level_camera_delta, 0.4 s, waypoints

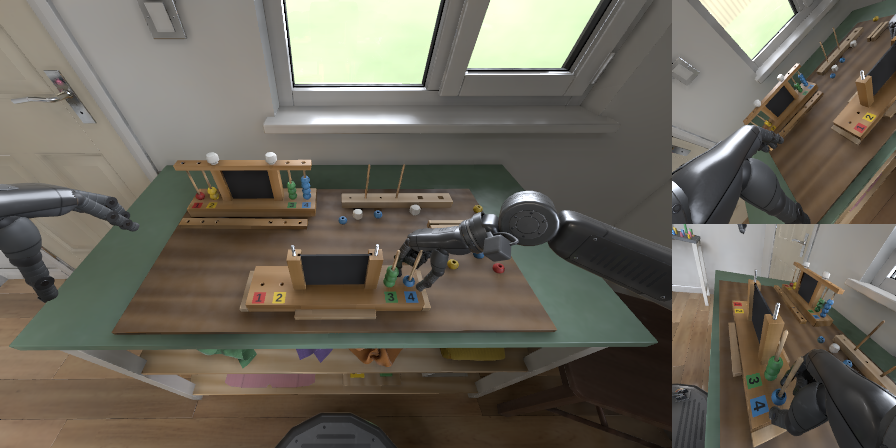R 151 428 258, -23 94 -27, -77 0 64, 19, tips 15 23 125, 15 71 126, 6 43 72, -10 40 66, -21 40 59. L -333 265 196, 0 100 0, -26 0 -97, 96, tips 15 12 123, 21 -106 124, 4 -106 125, -13 -107 122, -28 -104 102. Base. Head 0 37. Camera 487, 0 72 69, 100 0 0

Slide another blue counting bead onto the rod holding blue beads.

R575451551500500500501t500500500i500500500m500501502r500500499l500499501 L500500500 B500500500
